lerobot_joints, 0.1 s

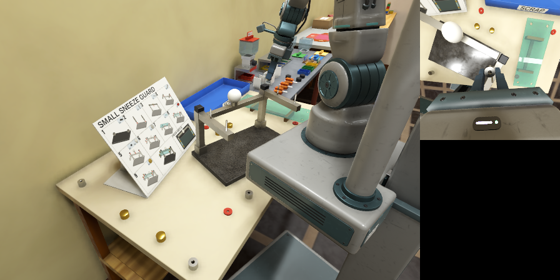R joints 24 12 -6 132 24 30 -79, 415 -154 282, 22 9 -97, 47 -88 2, 23. Torso joints 607. Base. Camera -186 611 630, 65 -51 -56, -63 -78 -2
{"j1.pos": 24.4, "j2.pos": 12.3, "j3.pos": -5.6, "j4.pos": 131.9, "j5.pos": 24.4, "j6.pos": 29.7, "j7.pos": -78.6, "grip.pos": 21, "t1.pos": 606.9, "forward.pos": 0.0, "left.pos": 0.0, "turn_left.pos": 0.0}

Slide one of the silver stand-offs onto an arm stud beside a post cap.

{"j1.pos": 26.6, "j2.pos": 9.7, "j3.pos": -7.7, "j4.pos": 134.3, "j5.pos": 25.0, "j6.pos": 29.8, "j7.pos": -77.4, "grip.pos": 0, "t1.pos": 606.9, "forward.pos": 0.0, "left.pos": 0.0, "turn_left.pos": 0.0}
